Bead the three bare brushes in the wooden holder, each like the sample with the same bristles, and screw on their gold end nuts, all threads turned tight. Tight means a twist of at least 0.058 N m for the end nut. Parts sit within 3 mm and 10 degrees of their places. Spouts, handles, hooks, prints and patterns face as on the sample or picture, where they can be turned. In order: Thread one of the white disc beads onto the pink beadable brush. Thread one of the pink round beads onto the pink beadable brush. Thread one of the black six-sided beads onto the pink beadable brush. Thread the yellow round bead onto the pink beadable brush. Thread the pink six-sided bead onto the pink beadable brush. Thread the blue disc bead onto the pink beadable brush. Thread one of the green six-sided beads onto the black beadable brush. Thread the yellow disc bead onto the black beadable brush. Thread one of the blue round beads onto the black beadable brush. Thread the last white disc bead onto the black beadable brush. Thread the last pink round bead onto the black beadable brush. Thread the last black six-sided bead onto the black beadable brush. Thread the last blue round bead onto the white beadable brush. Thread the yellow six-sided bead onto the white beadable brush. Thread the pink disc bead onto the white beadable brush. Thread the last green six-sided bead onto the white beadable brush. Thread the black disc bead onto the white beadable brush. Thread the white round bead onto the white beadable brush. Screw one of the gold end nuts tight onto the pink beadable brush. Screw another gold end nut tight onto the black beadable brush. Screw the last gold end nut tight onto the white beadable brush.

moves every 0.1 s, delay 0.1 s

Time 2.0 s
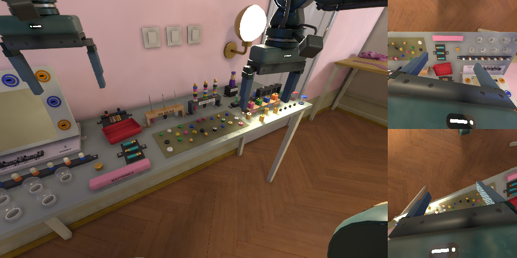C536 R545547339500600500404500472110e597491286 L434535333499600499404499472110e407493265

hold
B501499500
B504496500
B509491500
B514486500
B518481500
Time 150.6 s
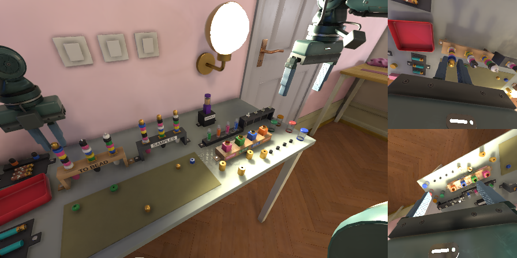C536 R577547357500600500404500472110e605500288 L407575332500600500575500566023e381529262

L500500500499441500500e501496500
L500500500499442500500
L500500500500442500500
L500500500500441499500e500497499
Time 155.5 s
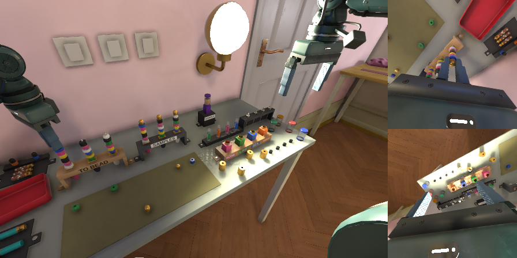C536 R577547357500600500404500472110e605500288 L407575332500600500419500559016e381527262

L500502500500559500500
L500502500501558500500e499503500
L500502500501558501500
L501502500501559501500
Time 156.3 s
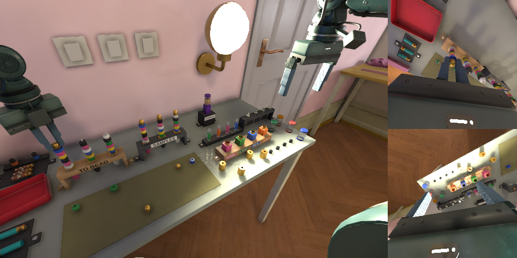C536 R577547357500600500404500472110e604500288 L407575332500600500567500574015e381529262

L501502500501559500500
L501502500501559501500
L500502500500554501500e500501500
L500502500500535500500
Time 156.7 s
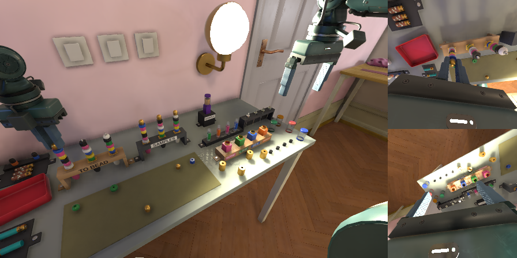C536 R577547357500600500404500472110e605500288 L407575332500600500600500500015e381530262

L500502500500514500500
hold
hold
L500502500500500500510
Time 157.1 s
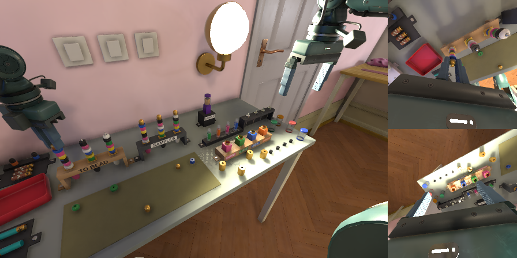C536 R577547357500600500404500472110e604500288 L407575332500600500598500479015e381530262

L500502500500500500508
hold
L500500500500499500500
L500500500500495500500
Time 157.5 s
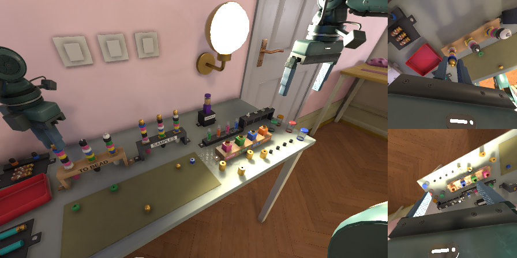C536 R577547357500600500404500472110e605500288 L407576332500600500598500479023e381530262

L500499500500477500500
L500499500500456500500
L500499500500444499500e501495501
L500499500500441499500
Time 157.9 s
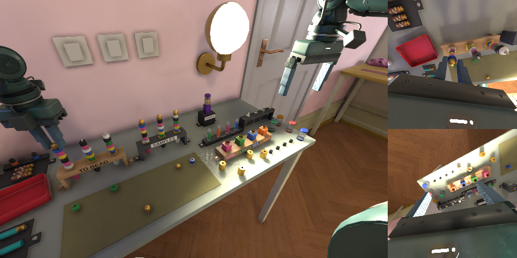C536 R577547357500600500404500472110e605500288 L407576332500600500598500520023e381530262

L500499500500441499500
L500499500499441500500
L500500500499441500500e501496500
L500500500500442500500
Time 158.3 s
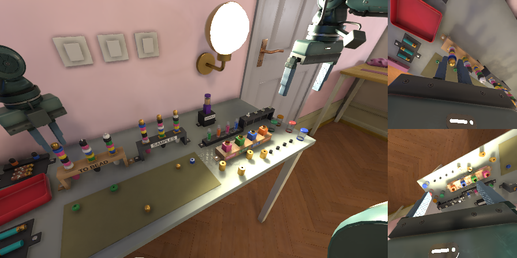C536 R577547357500600500404500472110e605500288 L407575332500600500550500587023e381529262

L500500500500442500500
L500500500500441499500e501496501
L500500501500441499500
L500499500500441500500
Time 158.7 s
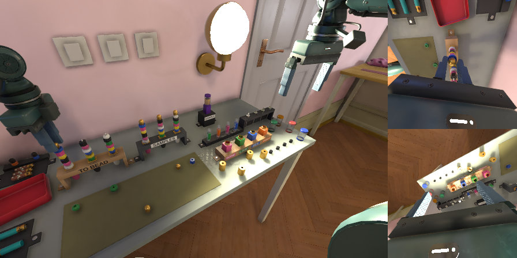C536 R577547357500600500404500472110e605500288 L407575332500600500469500595023e381528262

L500500500500442500500e501496500
L501500500500442499500
L500500500500442499500
L500500500499441499500e501496500
